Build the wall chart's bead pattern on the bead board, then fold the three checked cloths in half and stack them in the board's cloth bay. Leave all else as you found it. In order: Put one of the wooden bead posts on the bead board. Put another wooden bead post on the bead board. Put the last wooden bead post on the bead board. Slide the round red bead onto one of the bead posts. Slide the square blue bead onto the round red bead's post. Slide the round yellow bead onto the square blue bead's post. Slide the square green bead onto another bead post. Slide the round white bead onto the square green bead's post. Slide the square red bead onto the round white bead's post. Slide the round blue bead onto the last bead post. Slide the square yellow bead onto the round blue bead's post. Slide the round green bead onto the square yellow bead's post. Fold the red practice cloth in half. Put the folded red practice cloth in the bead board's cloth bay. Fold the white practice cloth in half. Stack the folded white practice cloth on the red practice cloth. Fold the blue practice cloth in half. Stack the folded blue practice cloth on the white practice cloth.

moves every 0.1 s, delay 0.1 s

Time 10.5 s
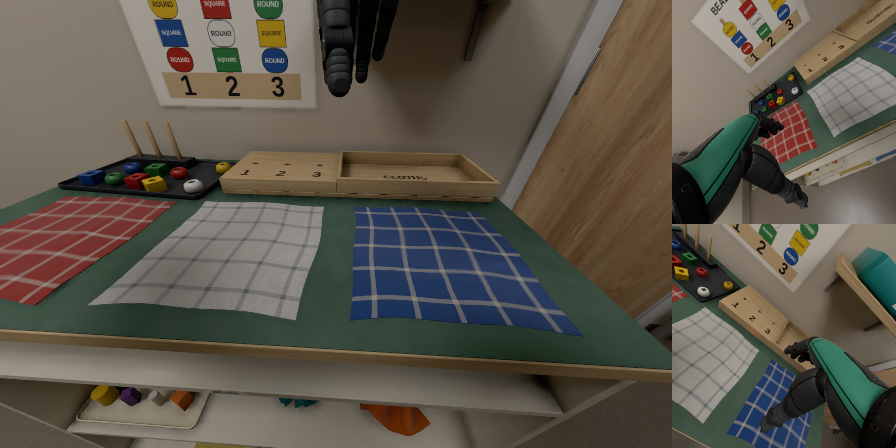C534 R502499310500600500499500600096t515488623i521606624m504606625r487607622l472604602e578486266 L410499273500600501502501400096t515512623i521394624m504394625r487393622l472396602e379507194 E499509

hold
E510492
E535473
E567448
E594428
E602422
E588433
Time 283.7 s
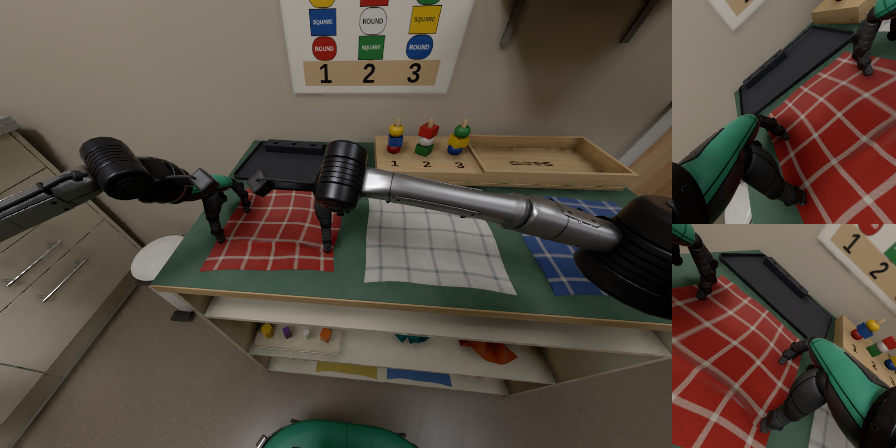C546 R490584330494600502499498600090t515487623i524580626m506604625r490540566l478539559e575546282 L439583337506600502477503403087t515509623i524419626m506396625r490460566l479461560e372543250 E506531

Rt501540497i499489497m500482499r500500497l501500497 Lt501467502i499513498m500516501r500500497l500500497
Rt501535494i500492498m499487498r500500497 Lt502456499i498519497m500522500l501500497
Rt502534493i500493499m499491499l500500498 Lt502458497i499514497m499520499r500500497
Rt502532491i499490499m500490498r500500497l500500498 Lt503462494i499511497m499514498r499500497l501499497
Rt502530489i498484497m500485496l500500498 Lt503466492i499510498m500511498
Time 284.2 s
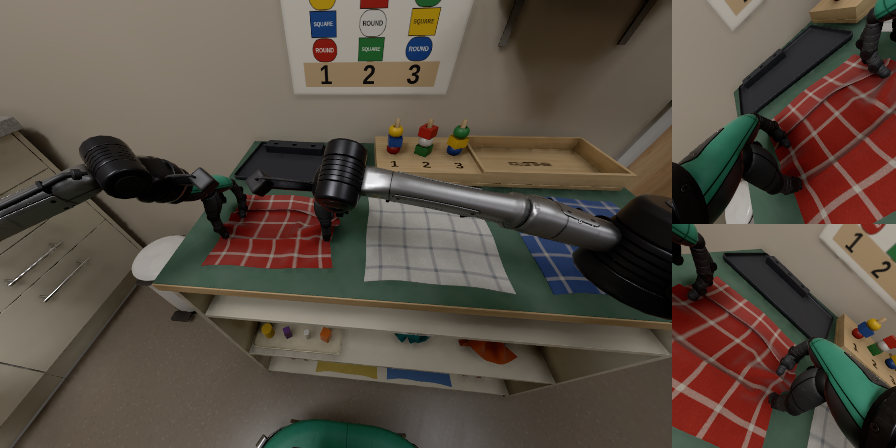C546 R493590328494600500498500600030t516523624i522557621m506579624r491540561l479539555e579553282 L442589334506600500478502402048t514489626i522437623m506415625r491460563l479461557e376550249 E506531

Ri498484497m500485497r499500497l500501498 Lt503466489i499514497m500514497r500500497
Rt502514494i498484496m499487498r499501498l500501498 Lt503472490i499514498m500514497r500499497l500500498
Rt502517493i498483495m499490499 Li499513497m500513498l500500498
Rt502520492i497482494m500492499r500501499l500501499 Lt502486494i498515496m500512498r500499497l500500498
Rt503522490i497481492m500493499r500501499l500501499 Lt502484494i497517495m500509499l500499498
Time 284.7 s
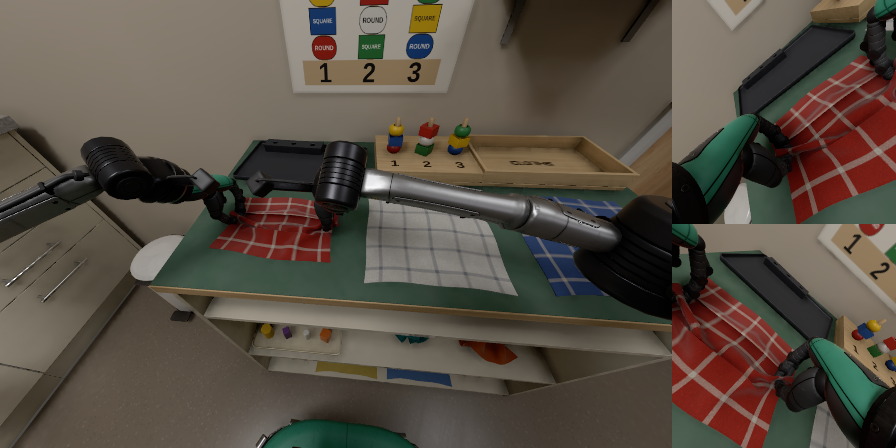C546 R490584330494600502499498600003t516538621i521551624m506561621r490540558l479540552e575546282 L439583336506600501477503403005t516459619i522446623m506433621r490459558l479460553e372543250 E506531

Rt504525489i497480491m500494499 Lt502483493i496519494m500507499r500499498
Rt504526489m500495499r500501499l500501499 Lt503482493i497520493m500506499
Rt504526488m500495499r500502499 Lt505480491i497522491m500508498r499498499l500499499
Rt504527487m500495498 Lt505479491m499507498
Rt504527487m499494498 Lt505478490m499508498
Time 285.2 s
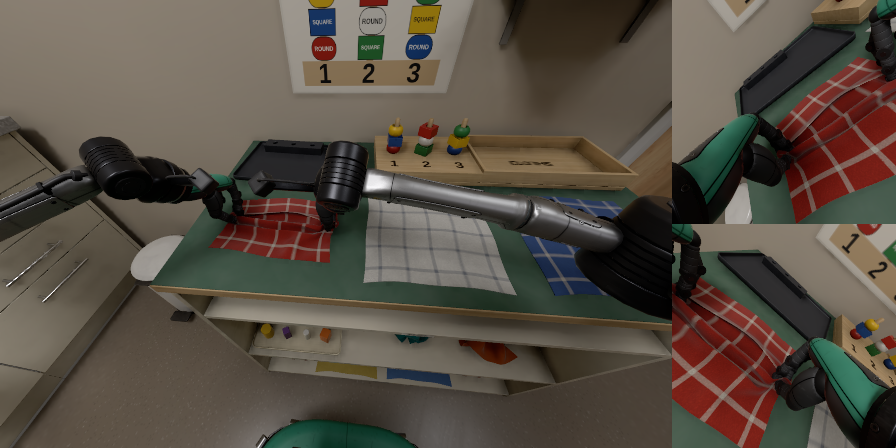C546 R490584331494600502499498600000t515538622i524548625m506555621r490541556l478542551e576546282 L439583337506600502477503403000t514458620i524449625m506440621r490458556l478459551e372543250 E506531

Lt505477490
Lt505477489
Rt504528487 Lt505476489m500508497
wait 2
Rm500494497 Lt505476488
Rt504524489i494486493m501495498l500500501 Lt504479490i494517492m499507497r500500501l500500501
R498505499t503511496i498498498m501501501r500499502l501498502 L500505499t502493497i497505497m500501500r500501502l500500503
R498504499t501495501i500511501m501508503r500498505l501499505 L500504499t501509502i500488501m500495502r500502505l501502506
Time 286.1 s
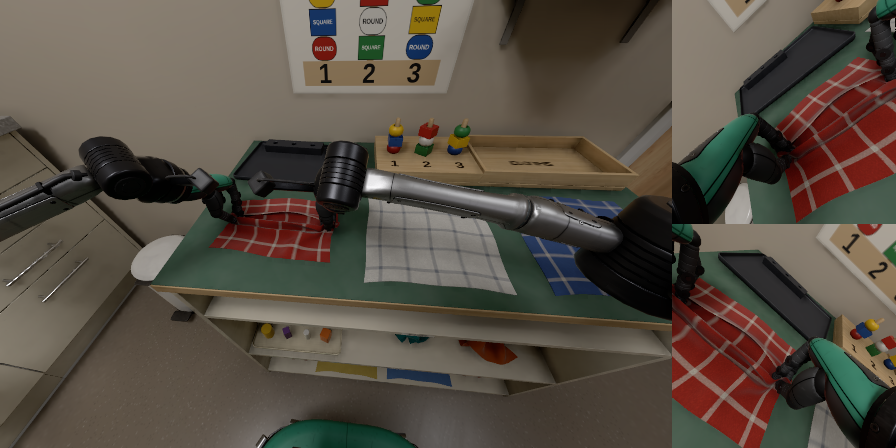C546 R490584330494600502499498600000t514539622i525548625m506555622r490543556l478542551e576546282 L439583337506600502477503403000t514457621i524449626m506442622r490457556l478458551e372543250 E506531

R498502499t501489502i500517501m500510503r500498509l500498505 L500502500t501515504i500485501m501493503r500502508l501502507
R500500500t501486503i499517500m500510503 L499500500t502517504i500483500m501492503r500502507l501502505
R500499501t500486503i499517500m500509503 L499498501i499485499m501494502
R500498501t500489502i499508500m501507503r500500502l500500502 L500498501t500508501i499490498m500496501r500500502l500500501
R500498500m501506502l501500502 L500498500t500505501m500498501l500500501
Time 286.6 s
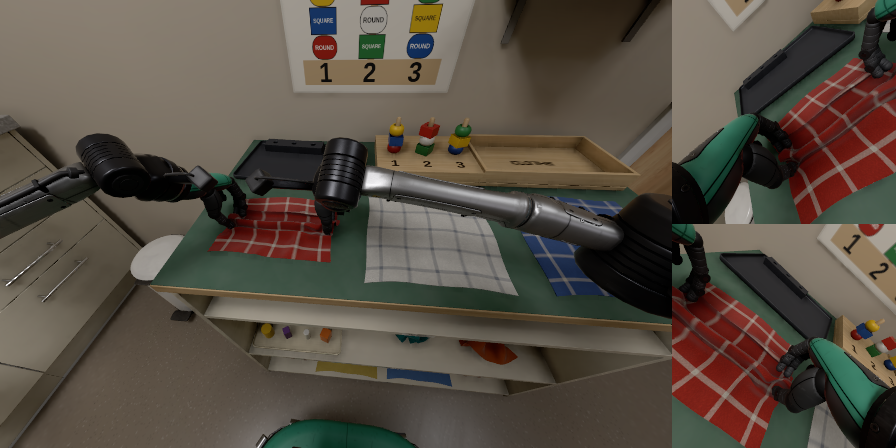C546 R494584330494600501500499600024t515527625i523567625m506566625r490540565l478540556e580546281 L443583337506600501476502403025t515473625i523433625m507433626r490460565l479461559e376544251 E506531

Rt500497500 L500498500t500501500i500497500r500500501
Rt500503499m500502500l501500501 Lt500491499i500498501m500503499
Rt500509499m500497499 Lt501482496i500504500m499508497r500500498l501500498
Rt501516497i500496499m499492497r500500498l500500499 Lt502475492i500509499m499512495r500500497
R500500500t502523494i499491498m499488496r500500497l500500498 Lt502477491i499511498m499511495l501500497
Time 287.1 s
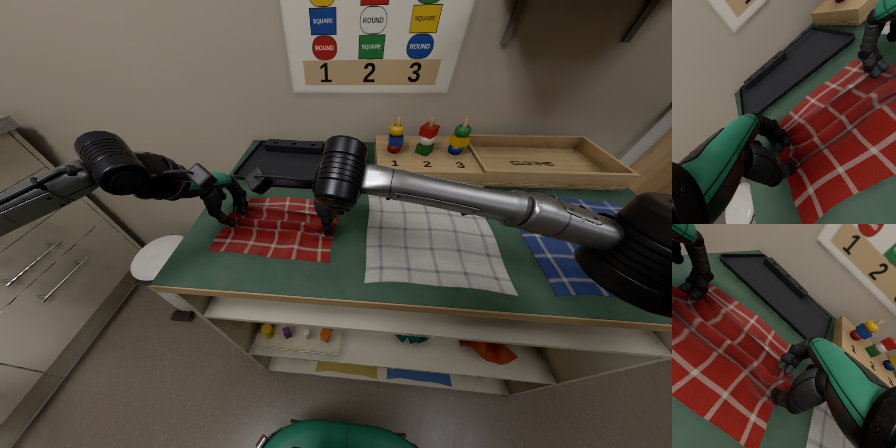C546 R490583330494600501499499600026t515528624i523569625m507568626r490540566l479540559e576545282 L439582336506600501477502403015t516464623i523430624m506436624r490460565l479461559e372543250 E506531

Rt502523491i499489497m499488495 Lt501489496i500506499m500506498r500500497l501500497
Rt501512496i499494499m500493498r500500497l501501498 Lt500501501i500501500m500501500r500500497
Rt500500501i500499500m500499500r500500497l501501498 L501501499t499505503i500500501m500499502l500500498
Rt499496502i500501501m500500501l501501498 Lt499506503i500499501r500499497l500500498
Rt499495502m500501501r500500497l500500498 L500501500t499506503l500500498
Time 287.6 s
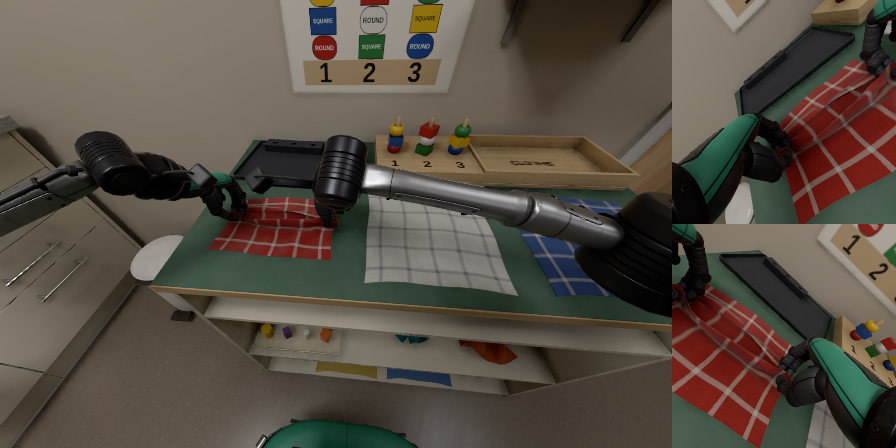C546 R490583330494600501499499600000t517545620i523562624m506558623r490540561l479541555e575545282 L439582336506600501477502403003t516455621i523435624m506441623r490460561l479461555e372543250 E506531

Rt499495502i501501501l500500498 Lt499504502m501500501l500499498
Rt499495502m500501502r500501498 Lt500504501r500499500l500499500
Ri501501500m500501501 Lr500499501l500499501
Rt500497501i500501500r499501501l500500501 Lr500500502l500500502
Rt500490502i500502501m500506501r500499505l500499504 Lt500501501r500501503l501501503
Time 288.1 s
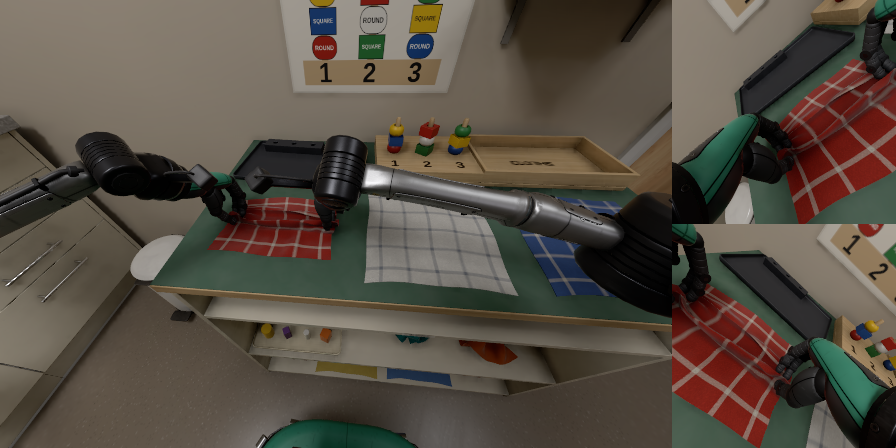C546 R490583330494600501499499600009t515538623i524563625m506560625r490541559l479541553e575545282 L439582336506600501477502403009t516462623i523435625m507440625r490458559l478460554e372543250 E506531

R500498500t500490501i500502501 L500498500t499510502i501500501m500494501r500501505l500501504
R500494500499500500500 L500494500499500500500t499510501r500501505l500501504
R500488501498500500500r500500502l500500502 L501488501497500500500l500500503
R501483503496500500500r500500502 L501483502496500500500m500498500r500500502
R501484508494500501500l500500502 L501484507494500501500
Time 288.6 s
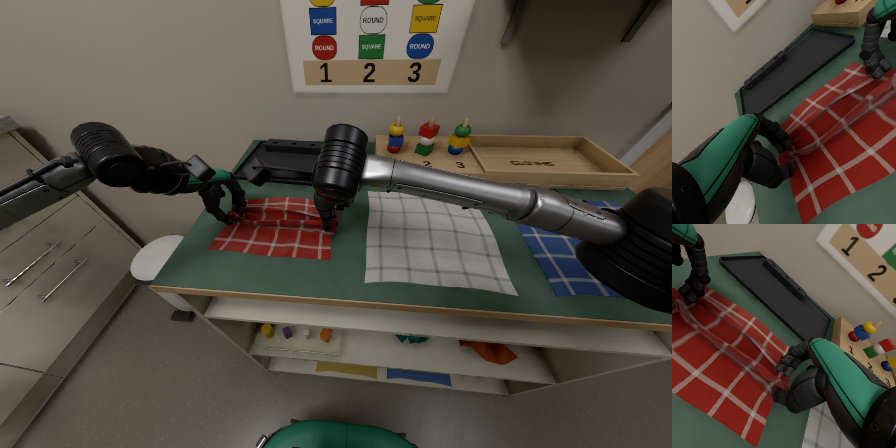C546 R490580330494600499499501600022t515528624i524565626m506565626r490540564l479540558e575544282 L439579336506600498477500403022t515471624i524435626m507435626r490460565l478461559e373544251 E506531

R501491515491500501500 L500491514492500501500
R501498521490500501500 L502498519490500501500
R501501524490500501500 L502502521490500501500
R501502520492500501500 L502502518491500501500
R501502515494500501500 L501501513494500501500
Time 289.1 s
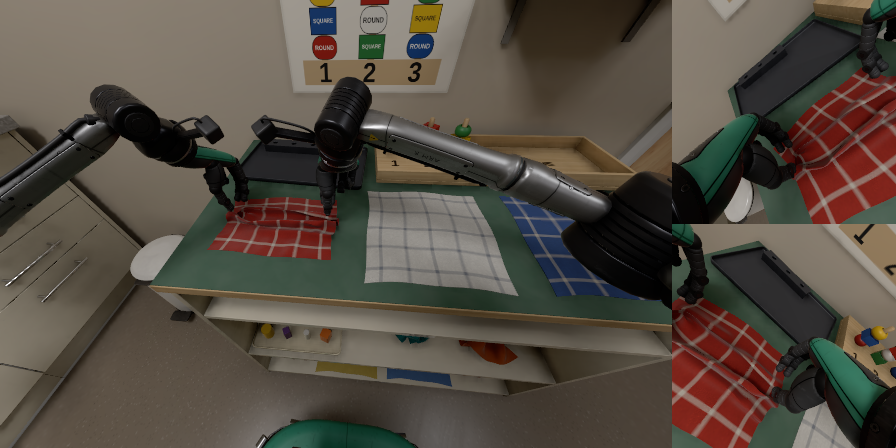C546 R491577338493598483499517599023t515528624i524565626m506565626r491540565l478540559e571541284 L440576344505598483477485404023t515472624i524435626m507434626r490460566l479461559e380550263 E506531

R501500508497500501500 L501500507497500501500
R500500503 L501500503499500501500
L500500500
R500500500
hold
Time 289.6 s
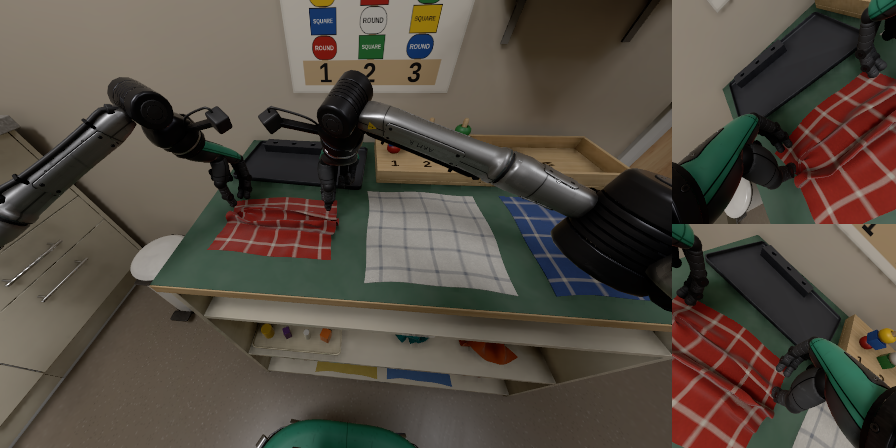C546 R491577341492598479499520598023t515528624i524565626m506565626r491540565l478540559e568541285 L440576346504598478477480405023t515472624i524435626m507434626r490460566l479461559e385551269 E506531

hold
R499502500 L500502500
R499504501 L499504500
R498507503 L498507500
R498509504 L498509500
R498511503 L499511500
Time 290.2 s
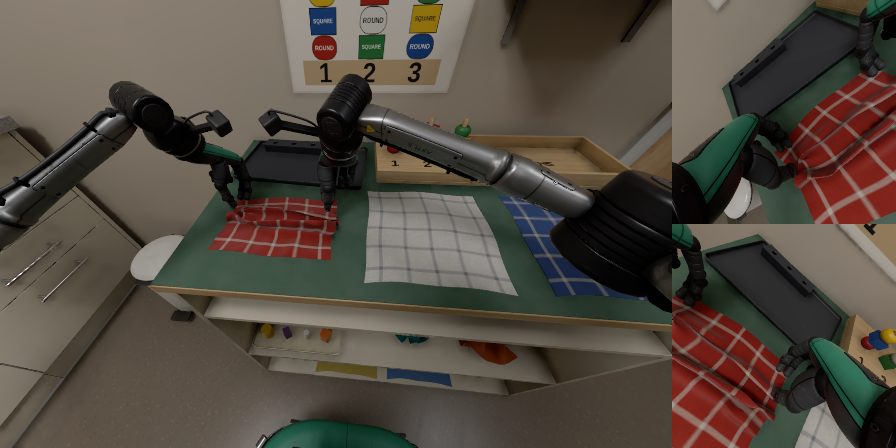C546 R490579342492598480499520598023t515528624i524565626m506565626r491540565l478540559e568541285 L440578346504598479477480405023t515472624i524435626m507434626r490460566l479461559e384551268 E506531

R498511502 L499511500
R499509501 L499509500
R500506500 L500506500
R500505500
Li499499500
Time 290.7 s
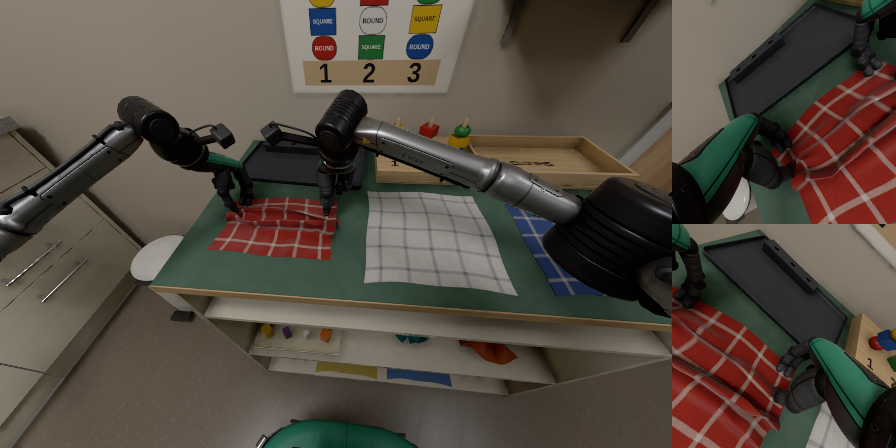C546 R490583343492598480498520598022t515528624i524565626m506565625r491540565l478540559e567543285 L439582347504598479477481405022t515472624i524435626m507435625r490460566l479461559e384553267 E506531

R500504501i500501500m501502501 L500504501
R501504501 L500504503m499498501
R501504503i500502500m501503501 L501503505i500498500
R502503506m500504501 L501503508
R502503509i500503500m500505502 L501503511i501496500m500495502
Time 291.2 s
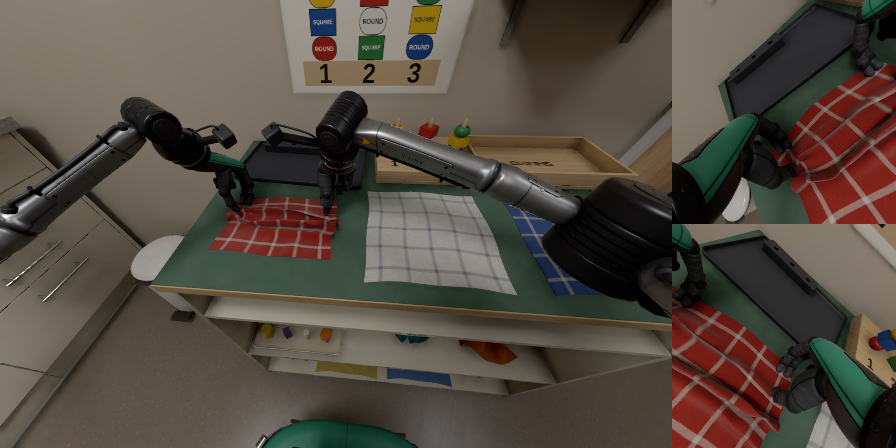C546 R490583344492598480498520598021t515528624i524564625m507563624r491540565l478540559e566543285 L439582348504598479477481405020t515472624i523437625m506437624r490460566l479461559e384553268 E506531

R503503511i500505501m500506503 L502503513i501496501m500494503
R503503511m500507503 L502502515i501495501m501493503
R503503511m500508503 L502502515m501491503
R504503512i501506501m500509503 L502503515i500495501m501491503
R504503512i501506502 L503503514m501491503
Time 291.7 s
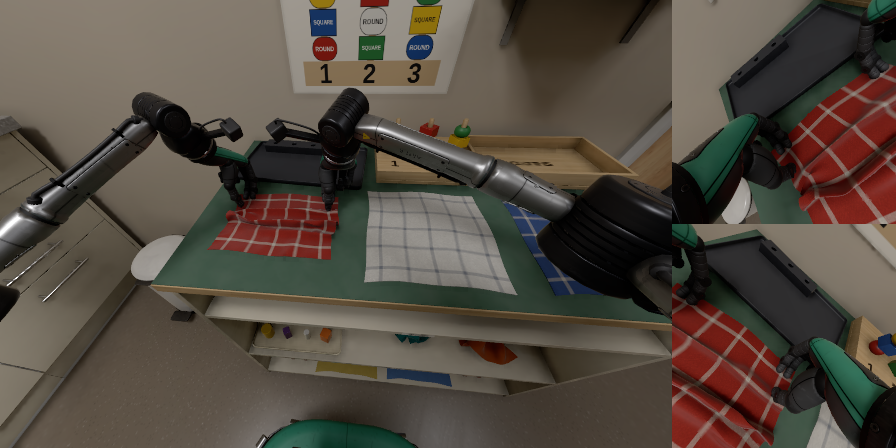C546 R490583348492598480498520598020t515528624i523564624m506562624r491540565l478540559e565543286 L440582354504598479477480405021t515472624i524435625m506438624r490460566l479461559e388554273 E506531

R504503511i501506502m501510504 L503503513m501490503
R503503509 L502503512i501496501
R502504508m501510503 L501503509m500490503
R502504506i501505501m500510503 L501504507i501496501m500490503
hold
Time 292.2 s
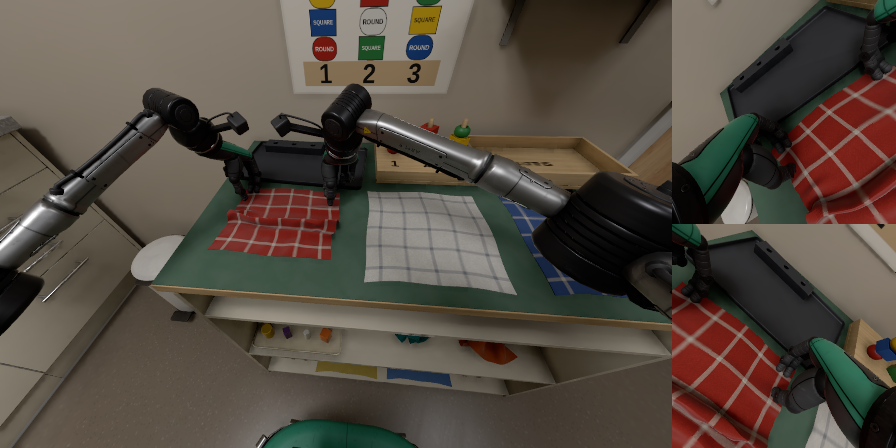C546 R491583352491598480498520598022t515528624i524565625m507564625r491540565l478540559e563542286 L441582359504598479477480405022t515472624i524434625m507436625r490460566l479461559e392554277 E506531

Rm500510503 Li500497501m500490503
Ri501505501
Rm500510503 L500504502
Lm501490504
R501504503m500510504 L500503502m501489504
R501501503 L500500502
R501497502501500499500 L500496501500500500500
R501490500502500499500i500502500m500510503 L500490499502500500500i500501500
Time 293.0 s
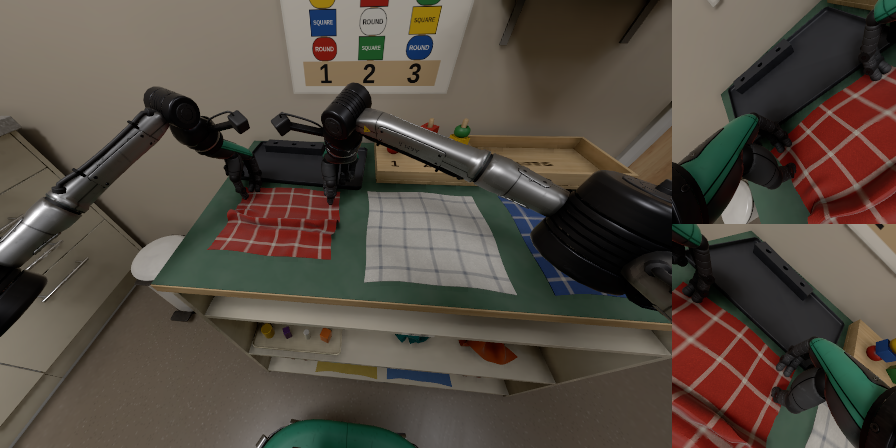C546 R491583353492598480498520598025t515528624i524568626m506566626r491540565l478540559e563542286 L441582360504598479477481405025t515472624i524432626m506433626r490460566l479461559e392554277 E506531

R501484497503500500500i499497499e504497500 L500485496503500499500i500503499m500494501
R500481490504500500500i499496499m500499499 L500482489504501499500m500503499
R499484482506500500500i499496499m500492497 L499484482504500499500m499508497e485493487
R498490474507500499500m500491497 L498490475504500500500m500508497e480493480
R497496469508500499500i500499500 L497497470504500500500m500506498
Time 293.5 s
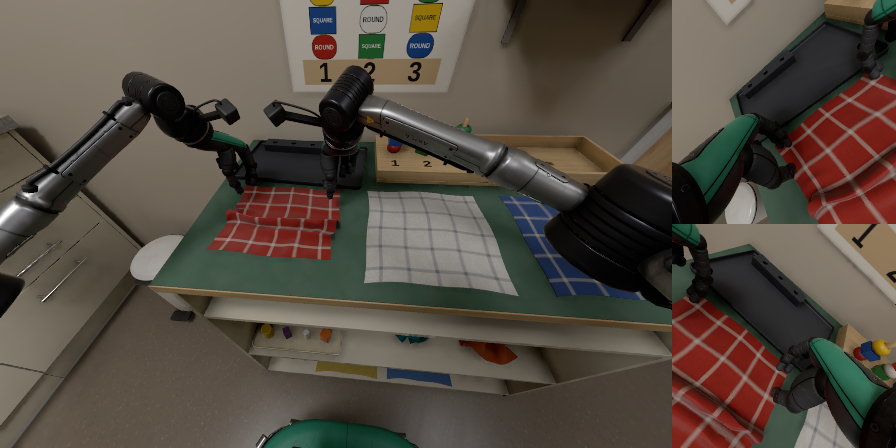C547 R496576349492599487499513599027t515528624i524567625m506572627r491540565l478540559e571541285 L445575356504599485476486404026t514472624i524434625m507429627r490460566l479461559e392553274 E506531

R497500467508500499500 L497500468504500499500
R497501466507500499500 L497500467503500499500
R497501466507500499500 L497500467503500499500
R496500466508500499500 L497500467503500499500
R497501466508500499500 L496501467504500500500
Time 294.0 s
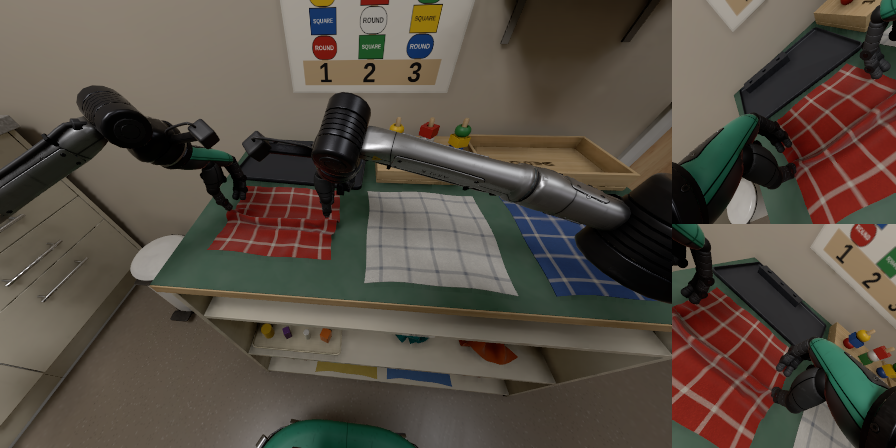C546 R490575333494600501499499600024t515528624i524566625m506566625r491540565l478540559e574541283 L440574340505600492477493403023t514472624i524434625m507434625r490460566l479461559e377547259 E506531

R497502466507500499500 L497502468503500500500
R498507472506500499500e501507498 L498507474503500499500
R498511480506500499500 L498513482502501499500
R499517489504500499500 L499518491
R499518495502500499500 L499519497501500500500
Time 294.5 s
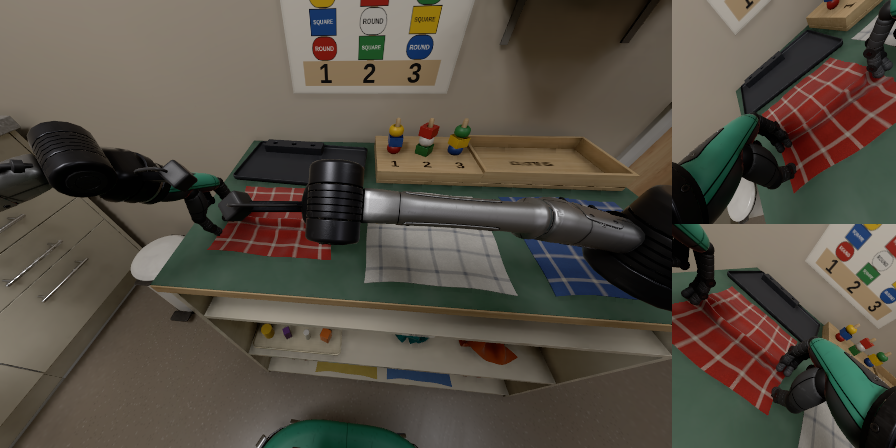C546 R489577319495599514499486599024t515528624i524566625m506566625r491540565l478540559e576544282 L438577326506600498477500403023t514472624i524434625m507435625r490460566l479461559e369534243 E506531

R500516499501500499500 L500516500
R500511500501499500500 L500511499
R500506500 L500506499
R500505500500500500500 L500505499t501500500
R500505500 L500505499
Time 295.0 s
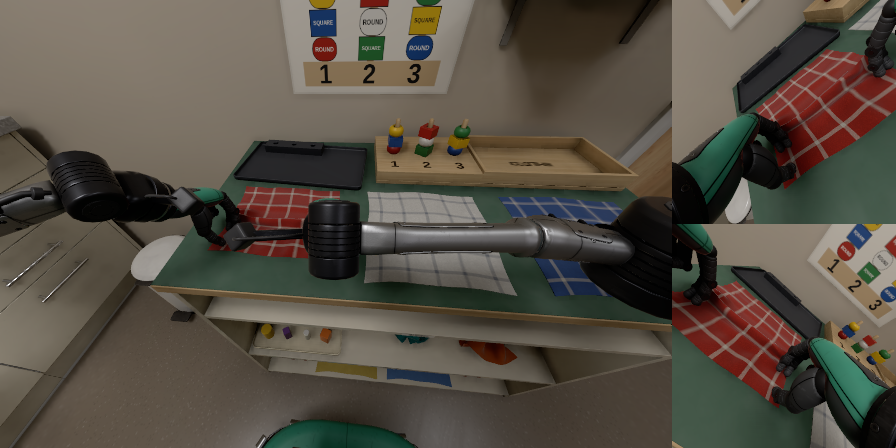C546 R488583318495598517498482598023t515528624i524566625m506566625r491540565l478540559e577546281 L438583325506600500477501403023t514472624i524434625m507434625r490460566l479461559e369533242 E506531

R500505498t500499501 L500505497
R500505496 L499505494t501501501
R499505493t501497501 L499505491m499501501
R499504491 L498505488
R498504488t501492502e498496502 L498505485t501503501m499506500
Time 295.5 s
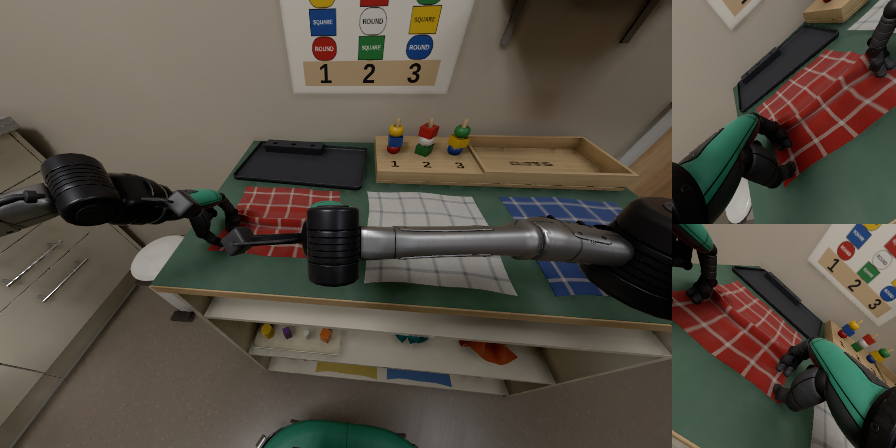C546 R488583316496598518499482598017t515534623i524566625m506566625r491540565l478540559e576546281 L438583324506600501477502403024t515470624i524434625m507430626r490460566l479461559e368531240 E506531

R498503486t501489503e498493503 L497506483m500509499
R497502485t500486504e497492503 L497507483t500500499m500513498
R498502485t500484504e497492502 L497507483t499499499m500515497
R498503486t500482503e497491502 L497506483m500517496
R498503487t500482503e497492502 L497506484m500518495
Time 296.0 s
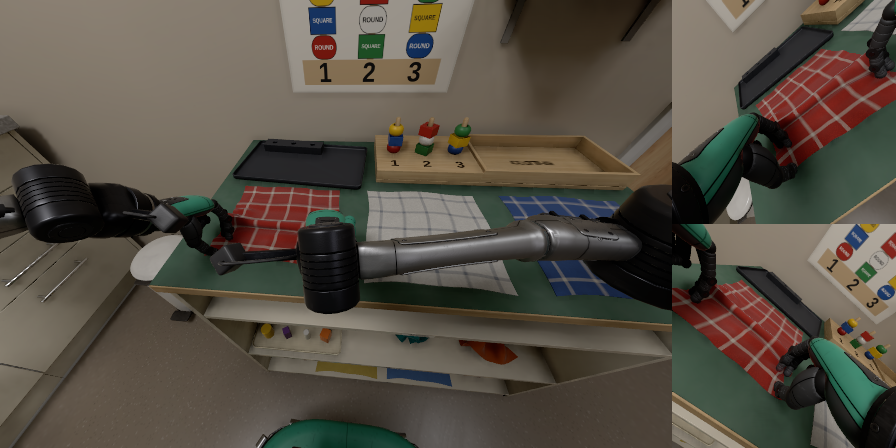C546 R491584311496598518499482598016t515536623i524566625m506566625r491540565l478540559e579543282 L441583319506600502476503403028t516472624i524434625m506426627r490460566l479461559e371523235 E506531

R498504488t500480503e496492503 L498506487m499516495
R498504490t500479503e497492502 L498505491m499511497
R499504493t500479502e497492502 L498503493t500503501
R499504495t500478502 Li500502500m500501500
Rt500478502 Lt500503501i499504500m500498501
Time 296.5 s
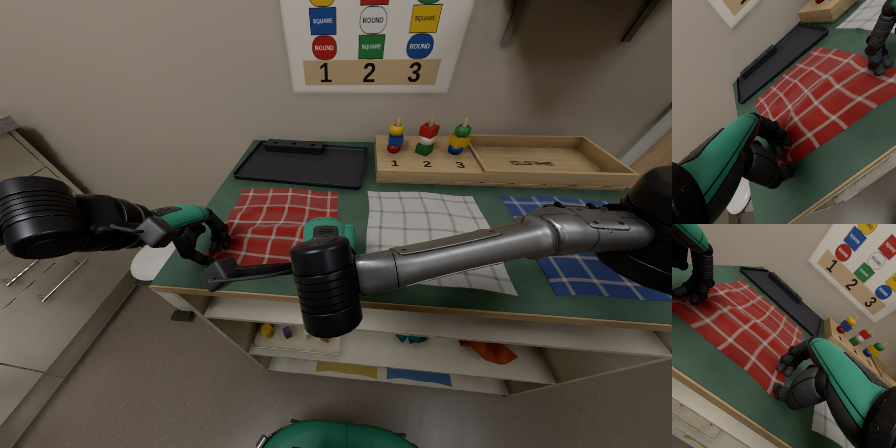C546 R491584307496598518500482598019t515532624i524566625m506566625r491540565l478540559e578539283 L440584314506600500476502403018t515470624i524431626m506443623r490460566l479461559e372517231 E506531

Rt499478502 L500504498t500503501i499506500m500496502
Rt499478502 L500504498499500500500t500503501i499507499m500494502
Li499507499m500494502
Rt499479502 Li499508498m501493501
Rt499479502 Lm501493502
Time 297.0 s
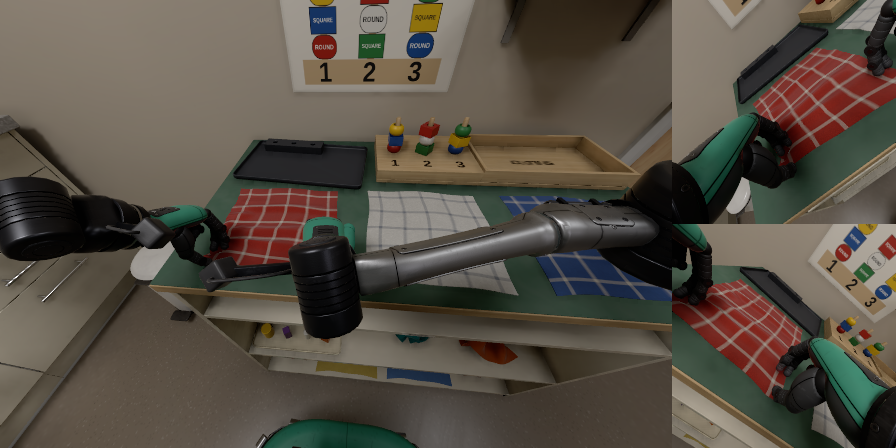C546 R491583307496598518500482598022t515529624i524566625m506566625r491540565l478540559e578538283 L440583313506600500476502403020t515471625i524433626m506440624r490460566l479461559e372517231 E506531

Lm501493502
Rt499479502 Lt500504500m500494502
Rt499479502 Lm500494503
Rt499479502 Li501500500m500493503
Rt499479502 Lt500505501i501499500
Lt500504501i501498500m501492503
Li500497501m501491504
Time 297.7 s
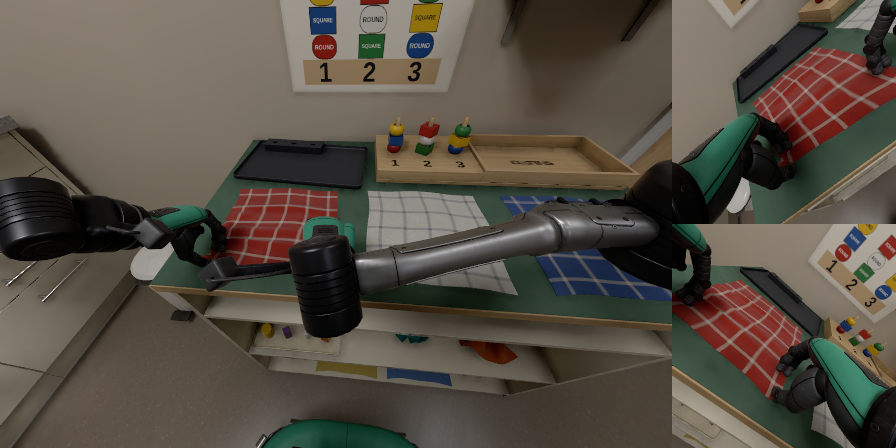C546 R491583307496598518500482598023t515528624i524566625m506566625r491540565l478540559e578538283 L440584313506600500476501403020t515472624i523438625m506437624r490460566l479461559e372517231 E506531

hold
Li500498501m500491504
Lm500490504
Rt499480502 Li500498500
Li500498500m501490504
Li500498500m501489504
R500505497t499475500i500505500m500505500 L500503500t500507500i500495500m501484503
R500502498498500499500t499468499i500510500m500510500 L500500501t500513500i500490500m501476503
R500497500497500500500t499460496i500515500m500515500 L500495502t500520499i500486500m500469501
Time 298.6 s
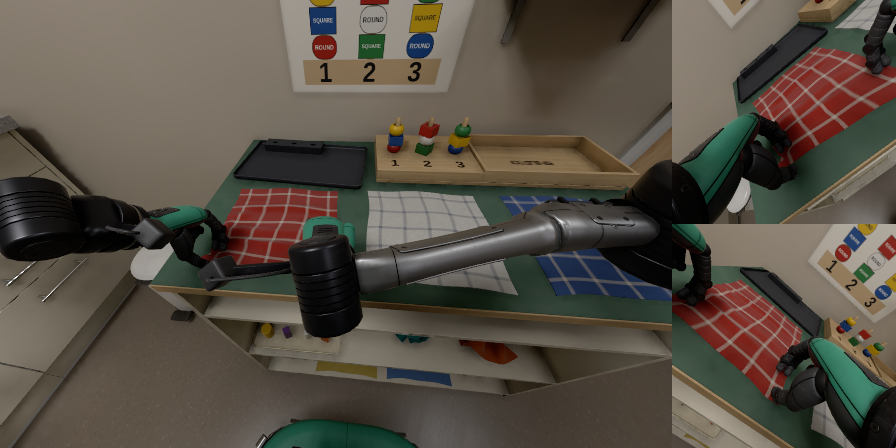C546 R491583307496598518500482598028t515526625i524568625m506568625r491540565l478540559e578538283 L440583313506600500476501403029t515476625i524432625m506433625r490460566l479461559e372517231 E506531

R500491502496499500500t500461495i500513500m500513500 L500488504t500514499i500487500m500469499
R501488507496499500500 L501485507t500506500m499485498
R502488515496500500500t501506501 L502486512t500499500m500506499
R503493522496500501500t501521504 L503492519m500514500
R503498528496500501500t500523503 L503498525501500500500m500513500
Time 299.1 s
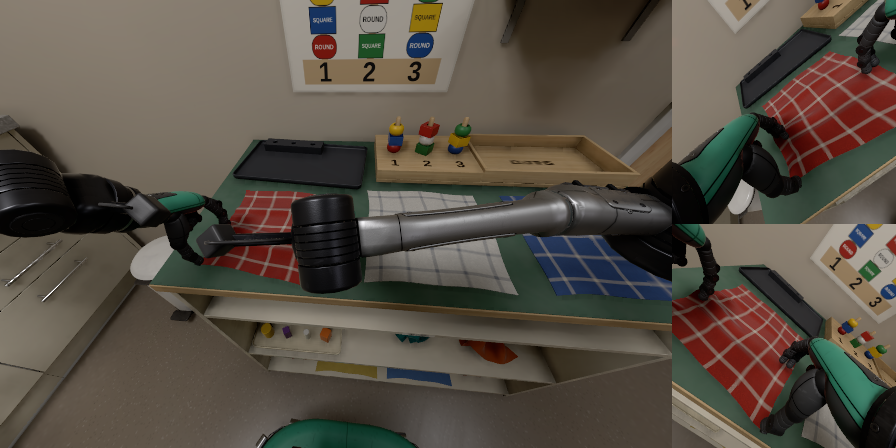C546 R491579309496599512499488599082t515486621i524583626m506583625r491540565l478540559e579536283 L440578316506600500476501403066t515491624i524417625m506403625r490460566l479461559e372519232 E506531

R504502530496500501500 L504502528
R504503530496500500500t499506500 L504504529501500500500
R503502528496500500500 L504503527501500500500
R502502525497500501500t500501500 L504502523
R502502520498500501500 L503502518
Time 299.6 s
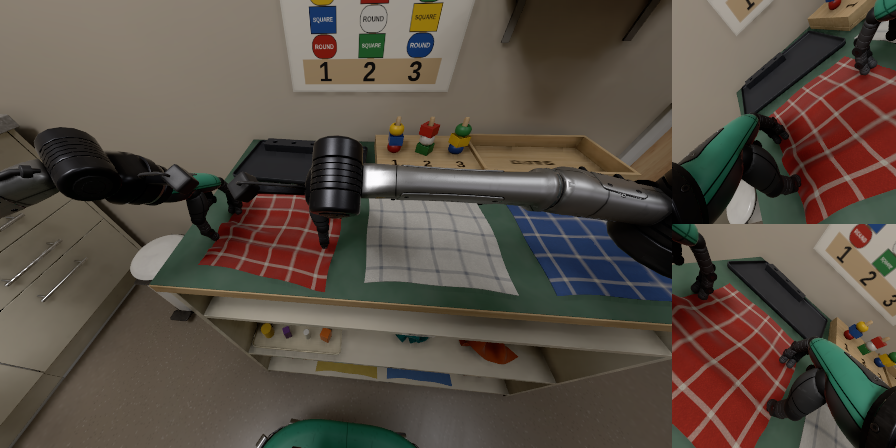C547 R493579324495600503499497600059t515509625i524583625m506583625r491540565l478540559e581535282 L442578330506600501476502403058t515490624i524417625m506416625r490460566l479461559e373537245 E506531

R502501514498500500500 L502502513501500500500
R501500509 L501500509
L501500504
hold
hold
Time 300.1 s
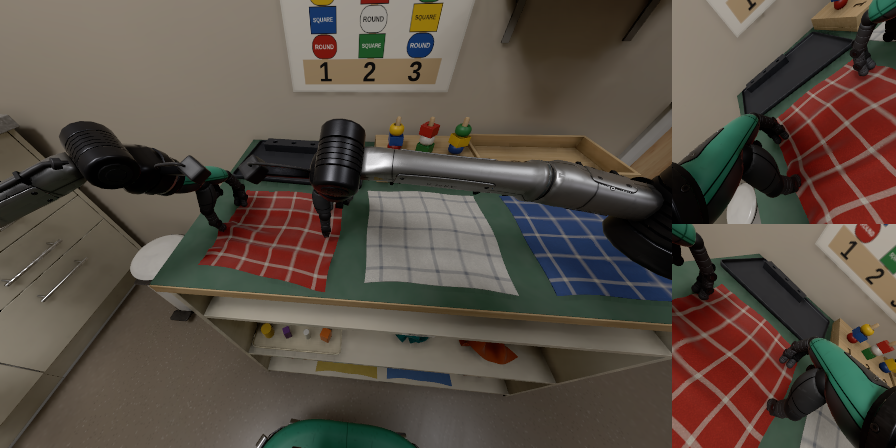C547 R494580330495600501499499600058t515510624i524583625m506583625r491540565l478540559e580535283 L443579336507600501476503403058t515490624i524417625m506416625r490460566l479461559e376544250 E506531

hold
R501501498500501501500
R501501496500502501500 L500501499500501500500
R501502494500503500500 L500502499500503500500
R501502492500503499500 L501502499500504500500
R502503490500504500500 L501503499500504500500
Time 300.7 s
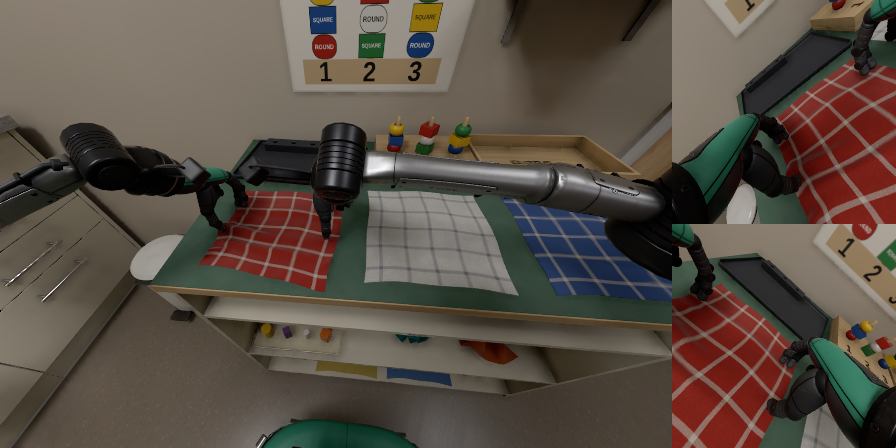C547 R494580329494600501501499600058t515510624i524583625m506583625r491540565l478540559e580536282 L443579335506600501475503403058t515490624i524417625m506416625r490460566l479461559e375544250 E506531

R502504489500504500500 L502503499500504500500
R502506491500504500500 L502505499500504500500
R501507494 L501507499
R501509496500501500500 L500509499500501500500e499496498
R500509498 L500509499
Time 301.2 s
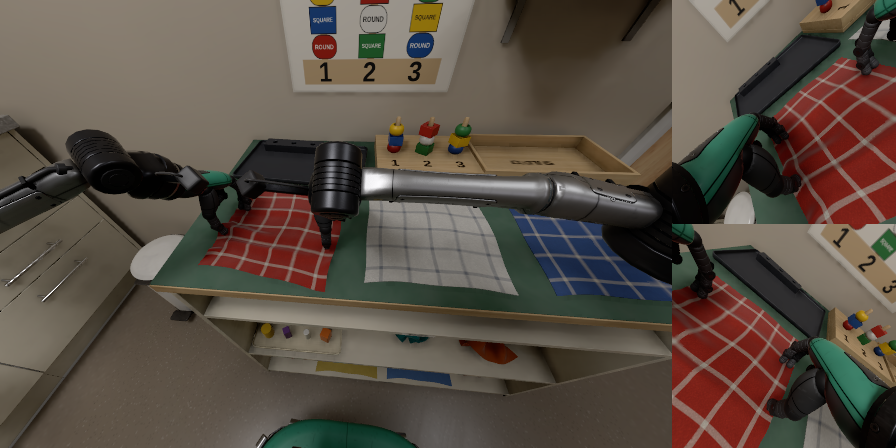C547 R495583324494600502508499600058t515510624i524583625m506583625r491540565l478540559e580537282 L444582335506600501468503405058t515490624i524417625m506416625r490460566l479461559e375544250 E506531

R500507499 L500506500
R500507500 L500507500
hold
Lt501500501
R500507500
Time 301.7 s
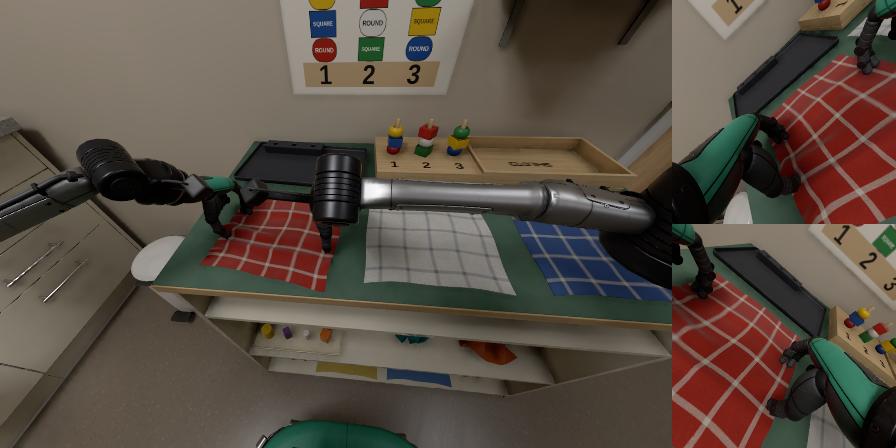C546 R491584324494600502507498600058t515510624i524583625m506584625r491540565l478540559e576537283 L440583335506600501469503405058t515490624i524417625m506416625r490460566l479461559e372543250 E506531

hold
hold
Rt500503500i500497500m500497500 Lt501498500i500503500m500502500
Rt500505500i500495500m500495500 Lt500495500i500505500m500505500
Li500505500
Rt500505500i500495500m500499500 Li500505500m500505500
